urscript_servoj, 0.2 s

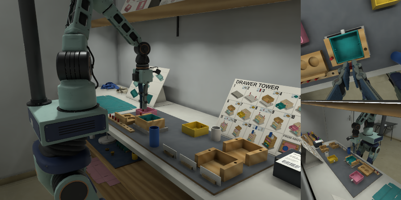R joints -64 33 -50 122 39 42 -11, 401 155 148, 0 1 -100, -1 -100 -1, 9. Torso joints 405. Base. Camera -213 -849 466, 53 81 -24, 83 -55 -1
servoj([-1.1150, 0.5709, -0.8644, 2.1332, 0.6773, 0.7266, -0.1922])
rq_move(239)
set_torso([0.405])
set_base([0.000, 0.000, 0.0000])

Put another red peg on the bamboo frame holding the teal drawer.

servoj([-1.0034, 0.5760, -0.8526, 2.1229, 0.6673, 0.7236, -0.2828])
rq_move(255)
set_base([0.000, 0.000, 0.0001])
